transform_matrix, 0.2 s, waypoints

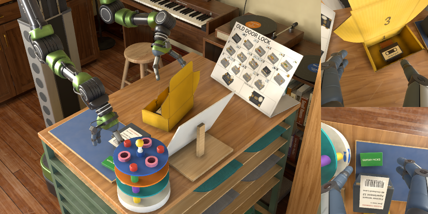R 668 -353 102, 2 -13 -99, -99 -11 0, 101, tips 0 -60 146, 12 59 147, -12 58 147. L 589 131 165, 59 -15 -79, -37 -92 -11, 123, tips 0 70 145, 12 -69 147, -12 -69 147. Base. Camera 1597 -1097 1160, -53 60 -60, 77 64 -4
right matrix: 0.109 -0.994 0.016 0.668 -0.985 -0.110 -0.134 -0.353 0.135 -0.001 -0.991 0.102; gripper: 0.101; thumb: 0.000 -0.060 0.146; index: 0.012 0.059 0.147; middle: -0.012 0.058 0.147
left matrix: 0.717 -0.371 0.590 0.589 -0.357 -0.923 -0.147 0.131 0.599 -0.106 -0.794 0.165; gripper: 0.123; thumb: 0.000 0.070 0.145; index: 0.012 -0.069 0.147; middle: -0.012 -0.069 0.147
base: 0.000 0.000 0.000

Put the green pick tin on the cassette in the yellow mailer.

right matrix: 0.083 -0.996 0.012 0.672 -0.987 -0.084 -0.135 -0.351 0.135 0.000 -0.991 0.071; gripper: 0.102; middle: -0.012 0.059 0.147
left matrix: 0.487 -0.522 0.700 0.594 -0.493 -0.826 -0.273 0.169 0.721 -0.213 -0.660 0.180; thumb: 0.000 0.071 0.145; middle: -0.012 -0.070 0.147
